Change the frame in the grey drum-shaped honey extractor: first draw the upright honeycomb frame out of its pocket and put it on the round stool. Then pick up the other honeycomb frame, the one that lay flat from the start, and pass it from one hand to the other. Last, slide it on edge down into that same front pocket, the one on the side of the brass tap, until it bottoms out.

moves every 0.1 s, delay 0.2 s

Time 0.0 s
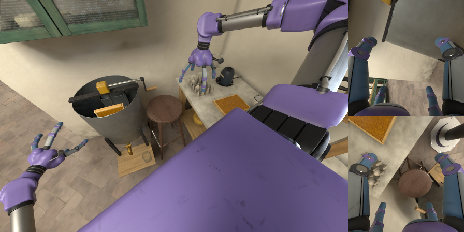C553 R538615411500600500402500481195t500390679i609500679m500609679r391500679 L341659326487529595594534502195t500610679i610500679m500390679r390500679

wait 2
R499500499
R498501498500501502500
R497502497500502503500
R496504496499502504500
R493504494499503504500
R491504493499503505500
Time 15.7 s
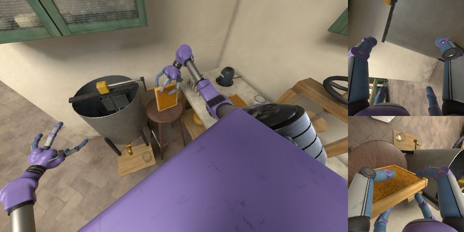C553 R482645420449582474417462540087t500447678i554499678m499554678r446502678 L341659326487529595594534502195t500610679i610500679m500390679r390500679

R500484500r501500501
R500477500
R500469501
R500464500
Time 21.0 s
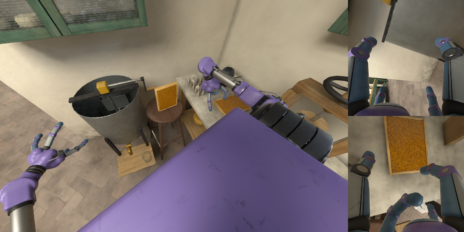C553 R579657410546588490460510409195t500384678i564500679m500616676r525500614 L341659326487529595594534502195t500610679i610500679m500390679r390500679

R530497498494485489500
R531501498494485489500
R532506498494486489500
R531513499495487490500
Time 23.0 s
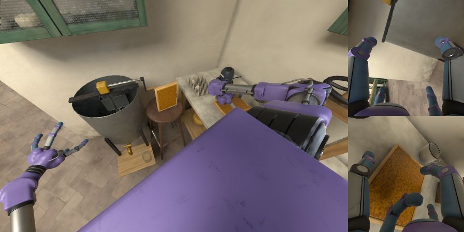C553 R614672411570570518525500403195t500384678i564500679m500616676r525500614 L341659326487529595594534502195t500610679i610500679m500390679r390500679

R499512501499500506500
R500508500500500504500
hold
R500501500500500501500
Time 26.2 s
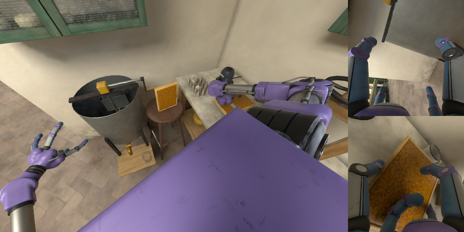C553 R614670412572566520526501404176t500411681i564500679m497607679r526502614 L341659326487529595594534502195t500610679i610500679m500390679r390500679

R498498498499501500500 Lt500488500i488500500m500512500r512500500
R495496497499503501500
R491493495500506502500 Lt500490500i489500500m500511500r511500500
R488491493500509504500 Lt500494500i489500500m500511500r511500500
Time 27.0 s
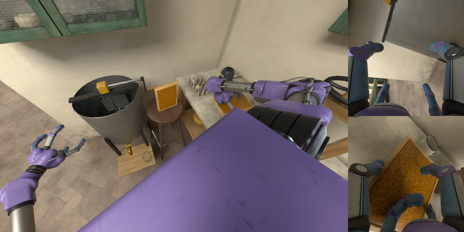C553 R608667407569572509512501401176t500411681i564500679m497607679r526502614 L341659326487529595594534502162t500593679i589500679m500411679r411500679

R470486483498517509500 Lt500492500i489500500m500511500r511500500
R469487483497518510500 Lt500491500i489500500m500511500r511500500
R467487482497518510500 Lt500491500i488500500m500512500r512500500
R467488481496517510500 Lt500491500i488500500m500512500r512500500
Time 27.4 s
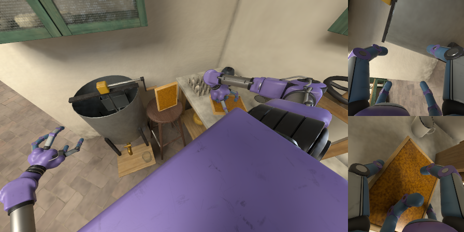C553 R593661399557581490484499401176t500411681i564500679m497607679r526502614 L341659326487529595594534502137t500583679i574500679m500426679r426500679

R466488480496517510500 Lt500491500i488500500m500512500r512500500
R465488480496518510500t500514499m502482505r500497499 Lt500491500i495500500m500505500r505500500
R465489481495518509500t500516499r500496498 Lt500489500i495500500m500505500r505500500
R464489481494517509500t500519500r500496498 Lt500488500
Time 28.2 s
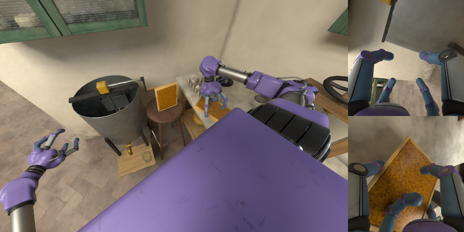C553 R565653384523589462444480420177t500413680i564500679m498609678r526497611 L341659326487529595594534502099t500562679i556500679m500444679r444500679

R463487483492518507500
R463486484492518507500 Li507500501m500493501r493500501
R463486485491517507500
R463485486491517507500
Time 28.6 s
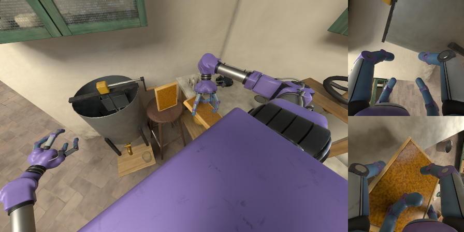C553 R548648376502587450428467439177t500415680i564500679m498612677r526499613 L341659326487529595594534502096t500559679i557500679m500443679r443500679

R462485487491517506500
R463484488490517506500 L500499500
R462484489489517506500 L500495501
R462484491490517506500 L500489504
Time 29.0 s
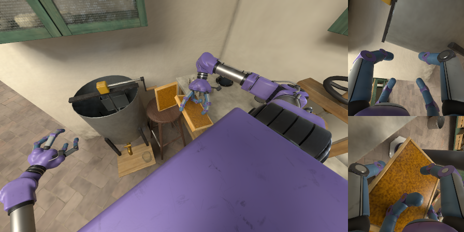C553 R530641369479578441419453466177t500415680i564500679m498612677r526499613 L341659326487529595594534502097t500559679i558500679m500442679r442500679

R461484492489517505500 L502479509499500500500
R461483493489517505500 L506470513498501500500
R460483494489517505500 L513462518497502500500
R460483495489516505500 L518458520496504500500
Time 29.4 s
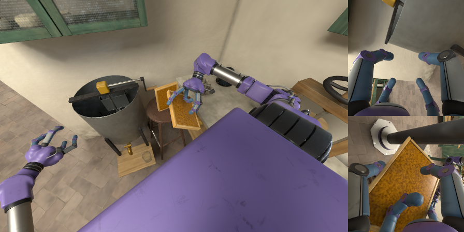C553 R515635366462569438417445491177t500415680i564500679m498612677r526499613 L341652329487530595594534502097t500559679i558500679m500442679r442500679

R459484496488516506500 L522456521495505500500
R458484497488516506500 L523456521494505500500
R458483498488516505500 L523454520494505499500
R457483499488516505500 L520453519493505498500
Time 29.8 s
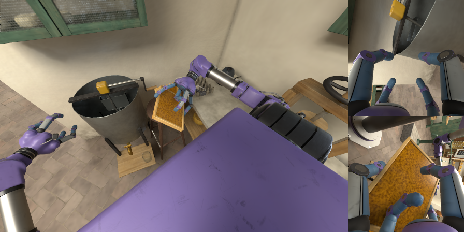C553 R497628363443555439421441519177t500415680i564500679m498612677r526499613 L350635337492536593594534495097t500559679i558500679m500442679r442500679

R455483500488516506500 L517452518493506498500
R455484500488516506500 L515451518493506498500
R455483501488516506500 L513450518494506497500
R455482501488516506500 L511450518496506496500
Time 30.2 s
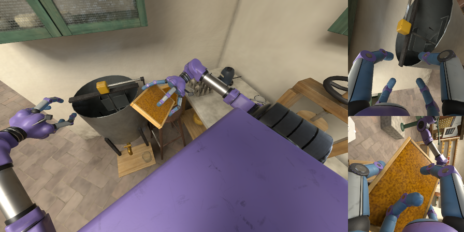C553 R478621363427541445433442546177t500415680i564500679m497612677r526499613 L358616345499544590594532485097t500559679i558500679m500442679r442500679

R455482501488516506500 L508450517497506496500
R456482501489515506500 L507450517498506495500
R457482502489515507500 L507449517499507494500
R458481502488516507500 L508450517499507493500
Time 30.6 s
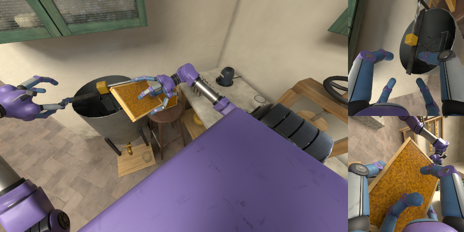C553 R456612364413524458451450571177t500415680i564500679m497612677r526499613 L363592353510549586594524475097t500559679i558500679m500442679r442500679

R461481501488516507500 L509450516500507493500
R463480501488515507500 L511450515501508492500
R466480502488515508500 L514451513501509491500
R469481502489515508500 L519453512500509491500
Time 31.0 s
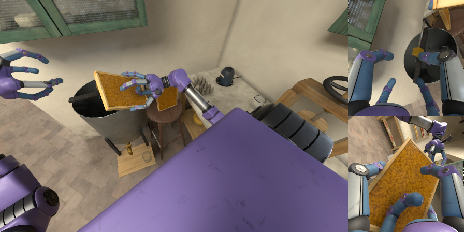C553 R439604365404509474472461588177t500415680i564500679m497612677r526499613 L367571360525548584592514465097t500559679i558500679m500442679r442500679

R474482502489514507500 L529460511500510492500
R478484502490513507500 L536468510499511495500
R483486502492511506500 L537482507498510498500
R489489501494508504500 L535493504498508501500
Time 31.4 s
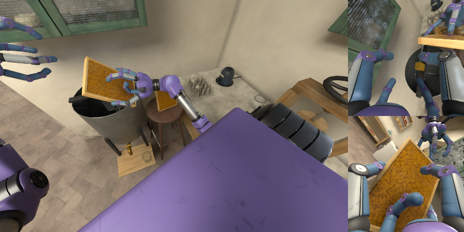C553 R427596367400497493494475597177t500416680i564500679m496612677r526499613 L379554365542545579587504451097t500559679i558500679m500442679r442500679

R493492500496506503500 L527501502499506502500
R495495501497504502500 L517502501499504502500
L508501500
R500498500500501501500
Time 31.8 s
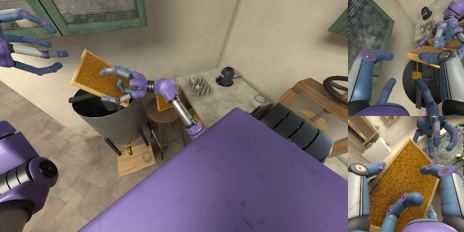C553 R423593367400492502503482598177t500416680i564500679m496612677r526499613 L390552366548547574583505444097t500559679i558500679m500442679r442500679

L500500500
hold
L500501500t500494500i495500500m500505500r505500500
L503503501500500501500
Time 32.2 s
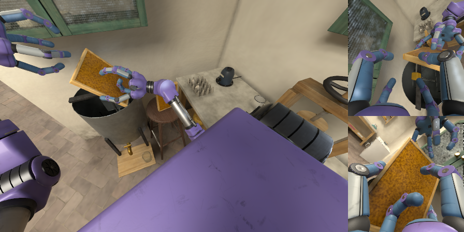C553 R423593368400491503505483598177t500416680i564500679m496613677r526499613 L392553366548548573582505443097t500559679i558500679m500442679r442500679

L507506503t500494500
L512511506499500501500t500494500i495500500m500505500r505500500
L516516508499500501500t500494500
L519518508499500502500t500494500i496500500m500504500r504500500
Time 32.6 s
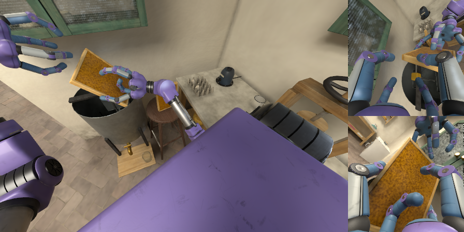C553 R423593368400492503505483598177t500416680i564500679m496613677r526499613 L394555367548549573582505443084t500551679i553500679m500447679r447500679

L519519508t500494500i496500500m500504500r504500500
L516518506t500494500i496500500m500504500r504500500
L513518505t500494500i496500500m500504500r504500500
L512516504t500494500i496500500m500504500r504500500
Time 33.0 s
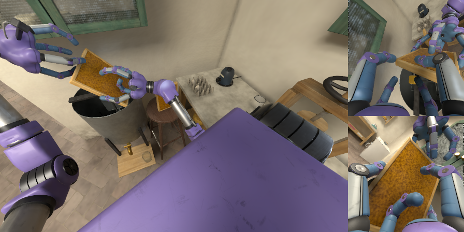C553 R423593368400491503505483598177t500416680i564500679m496613677r526499613 L402563370547550573582506443071t500543679i548500679m500452679r452500679

L511514503t500495500i496500500m500504500r504500500
L508510502t500494500i496500500m500504500r504500500
L504507501t500495500i496500500m500504500r504500500
L502503501t500494499i496500500m500504500r504500500
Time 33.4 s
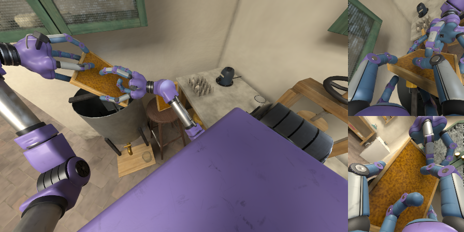C553 R423593368400491503505483598177t500416680i564500679m496613677r526499613 L406569372547550573582506443061t500537679i544500679m500456679r456500679

Lt500494499i496500500m500504500r504500500
Lt500495500i496500500m500504500r504500500
Lt500496500i496500500m500504500r504500500
Lt500496500i496500500m500504500r504500500
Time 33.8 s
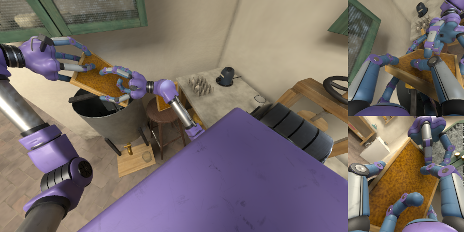C553 R423593368400492503505483598177t500416680i564500679m496613677r526499613 L406570372547550573582506443049t500529678i539500679m500461679r461500679

Lt500495500i496500500m500504500r504500500
Lt500498500i496500500m500504500r504500500
Lt500502500i496500500m500504500r504500500
Rr499501501 Lt500502500i496500500m500504500r504500500
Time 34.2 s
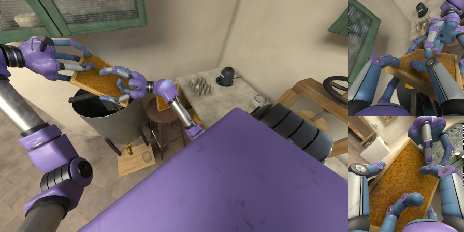C553 R423593368400492503505483598177t500416680i564500679m496613677r526499613 L406570372547550573582506443040t500525679i535500679m500465679r465500679

Rr498502501 Li495500500m500505500r505500500
Rm503481506r498502502 Li495500500m500505500r505500500
Li495500500m500505500r505500500
Rr499501503 Li495500500m500505500r505500500
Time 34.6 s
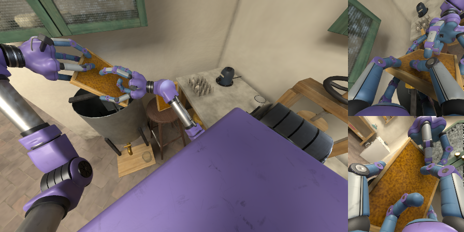C553 R423593368400492503504483598177t500416680i564500679m496613677r526500613 L406570372547550573582506443037t500527679i530500679m500470679r470500679

Rm503478507r499499503 Li499500500m500501500r501500500
Rt500495500m500509495r501498500 Lt500488494i484499492m500515492r516500492
Rt500493501m501511494r501497499 Lt500477487i469499481m500530481r530501481
R500499500500500501500t500493500m501512493r501497498 Lt500471482i460499472m501539473r540501472
Rt500493500m500509495r500500499 L500499499500500500500t500476485i468495478m504532479r534505477
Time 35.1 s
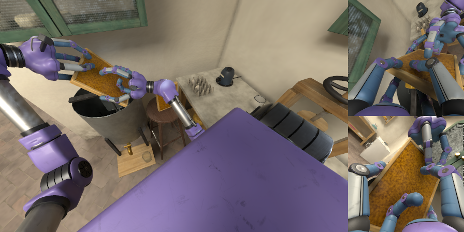C553 R423593368400491503504482598182t500415680i564500679m496617675r526500614 L406570372547550573582506443030t500525678i525501678m498475678r475498678

R500502500t500493500m502502499r500501500 Li474486482r531514479
Rt500493500m503498502 Lt500479486i475481482m504530479r528519480
Rt500493500r500501501 Li474480482r529520480
Rt500493499 Li474478481r529522479
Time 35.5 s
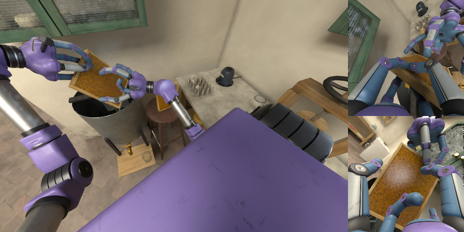C553 R423592368400491503504482598195t500405681i564500679m497627669r526499613 L406570372546551573582507443018t500519675i516511673m498481674r482489674

Rt500493499m501499501 Li474477481r529523479
Rt500493499 Li474475481m505530479r529525479
Rt500494499 Li474474481r529526478
Rt500494499 Li474473480m506530479r530528477
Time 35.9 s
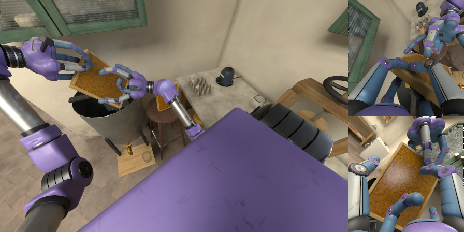C553 R423593368400491503504483598195t500396680i564500679m500624671r526500613 L406570372546551573582507443018t500519675i516511673m497481674r482490674

Rt500494498 Li474472480m507531479r530529477
hold
R504498500
R509496499t500499500 Lt499478486i474471480m508531478
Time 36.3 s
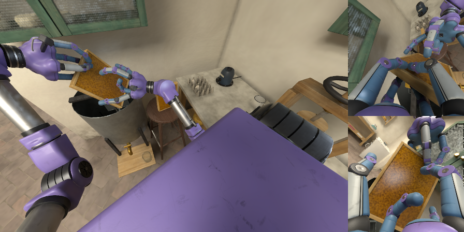C553 R423593368400491503504483598195t500388678i564500679m500624672r526500613 L406570372546551573582507443018t500519675i516510673m496481675r481490674

R517494498
R523492498500500499500
R527490500501499497500 L500499502500502501500
R528489503502498496500 L499499503500503502500
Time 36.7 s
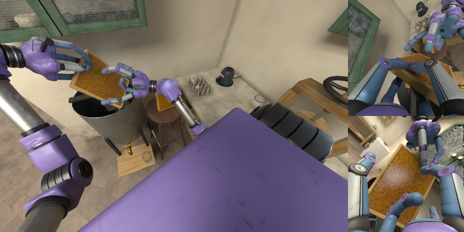C553 R428591367400491503505483598195t500386678i564500679m500624672r526500613 L406570372546551573582507443018t500519675i516510673m496481675r481490674

R527490506502498493500 L498500505501505504500t499478485m510531477r530529476
R525491508502497490500 L497500506502507505500t499478485
R523490510503497488500 L496500508503509507500t499478485
R522490512503497487500 L496501508504511508500t499478485
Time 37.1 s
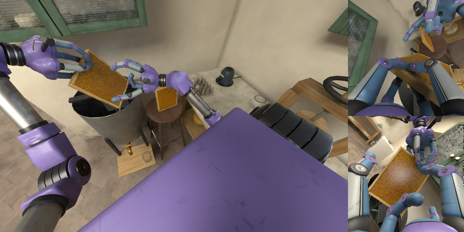C553 R441586369400502500499480598195t500386678i564500679m500624672r526500613 L406571374549552570577512437018t500519675i516510673m497481675r482490674

R523488511503497487500 L497500507505512509500t499478485m510531477
R524485511503498487500 L496501507504511509500t499478485m511531477
R525481511503498487500 L497502506504511509500t499478485
R525479511503498488500 L497504506505512510500t498478485
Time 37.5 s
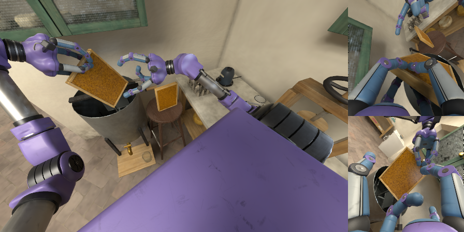C553 R450583373402519497492477597195t500387678i564500679m500624672r526500613 L405572377552555565565524428018t500519675i516510674m497481675r481490674

R524478511504498490500 L496508507505513511500t498478485
R520478510504499493500 L496511507504515511500t498478485m512532477
R514483507503500496500 L496515507503516511500t498478485
R508489504501500498500 L495519506502516510500t498478485
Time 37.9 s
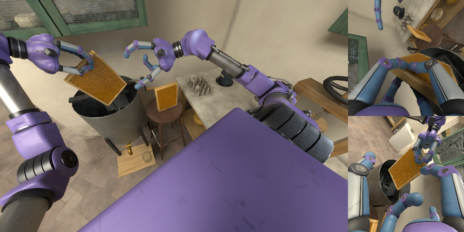C553 R460575378407535496486474596195t500387678i564500679m500624672r526500613 L403575380556559559545538419018t500519675i516510673m497481675r481490674

L495523505501516510500t498478485m513532477
L496527504501517510500t498478485
L497529502500517510500t498478485
R500500500 L497531500499517510500t498478485m514532476
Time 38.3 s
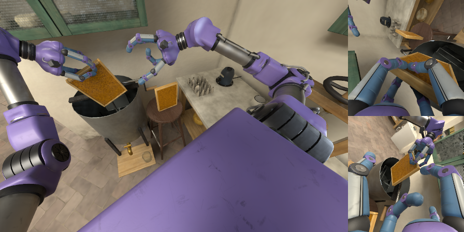C553 R463571379408538496485473595195t500387678i564500679m500624672r526500613 L401586382560567544514545412019t500519675i516510673m497481675r481490674

L498532498499516510500t498478485
L499531497499515510500t498478485
L499528496499513510500t498478485
L499522496499510508500t498478485i475471480m515532476
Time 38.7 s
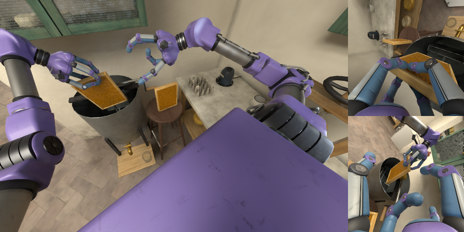C553 R463571379408538496485473595195t500387678i564500679m500624672r526500613 L401599381560574530490545411019t500519675i516510673m497481675r481490675

L500514498500507506500t498479486i477472482m515530478r529528478
L500506499500504504500t498482488i480473485m516527481r525527482
L500502500t498484490i483475489m517523484r522525485
Lt497485491i485476490m517522485r520524486
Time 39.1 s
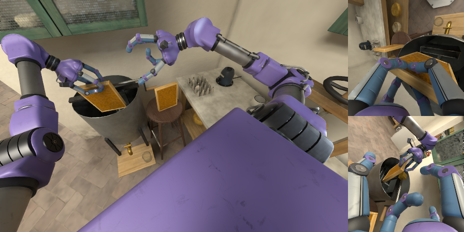C553 R463571379408538496485473595195t500387678i564500679m500624672r526500613 L401608379556580521472542413019t500519675i516510673m497481675r481491675

Lt497482489i481474487m517525482r524525483
Lt497479486i478473483m517529479r528527479
Lt497476484i475471480m517532476r532528475
Lt497476484
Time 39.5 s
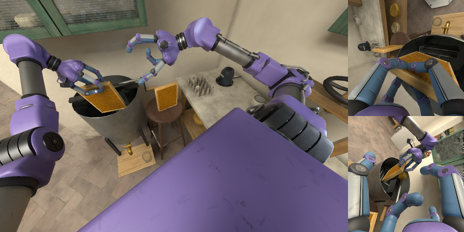C553 R463571379408538496485473595195t500387678i564500679m500624672r526500613 L401608380555581521472541413019t500520676i516509674m497481675r481491675

L499497500t497477484
Lt497477484m517532475
Lt497477484m518532475
Lt497477484
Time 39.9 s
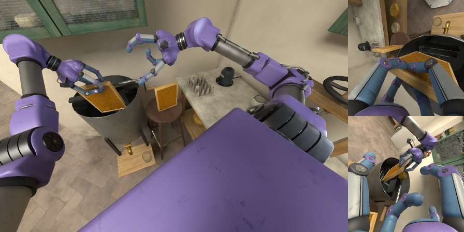C553 R463571379408538496485473595195t500387678i564500679m500624672r526500613 L400608380555581521472541413019t500520675i516510673m497481675r481491675

Lt497477484
Lt497477484
L501499500499498501500t497477484m519532475
L501500500497496501500t497477484
L502501500494492502500t497477484
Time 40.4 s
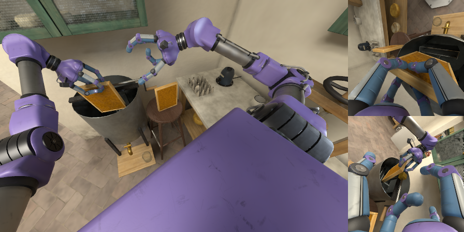C553 R463571379408538496485473595195t500387678i564500679m500624672r526500613 L400608380555581521473541413019t500519675i516510673m497481675r481491675

L502503500491489503500t496477484
L502506500492490503500t496477484
L501508500494493502500t496477484m519532475
L500510500497496501500t496477484
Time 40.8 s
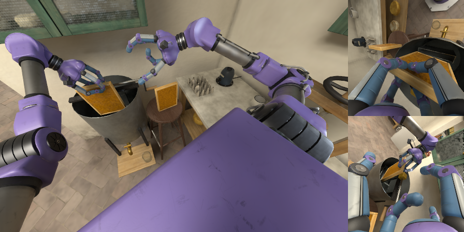C553 R463571379408538496485473595195t500387678i564500679m500624672r526500613 L401609380551584519483532407019t500519675i516510673m497481675r481491675

L500512500t496481487i480473486m519527480r526526481
L500513500t497485490i485476490m517522485r520524486
L500513500t497484490
L500513500t497484490
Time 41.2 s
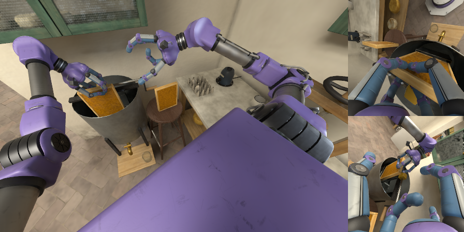C553 R463571379408538496485473595195t500387678i564500679m500624672r526500613 L401615380549585519488528405019t500520675i516510673m497481675r481491675

L500515499t497483490
L500519499t497483490
L500522500t497484490
L500525500t497483490
